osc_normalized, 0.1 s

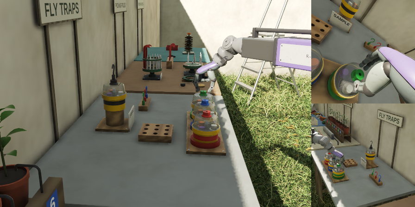R 458 -580 144, 0 -1 -100, 94 -35 0, 37, tips 15 21 122, 23 73 123, 7 73 123, -9 31 78, -18 32 69. Base. Camera 624 820 521, 3 -95 -30, -100 -4 0

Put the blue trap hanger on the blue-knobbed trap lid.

[0.002, -0.001, 0.038, 0.006, -0.002, 0.000, 0.19, 0.000, 0.000, 0.000, 0.000, 0.000, 0.000, 0.000, 0.000, 0.000, 0.000, 0.000, 0.000, 0.000, 0.000, 0.000, 0.000, 0.000, 0.000]
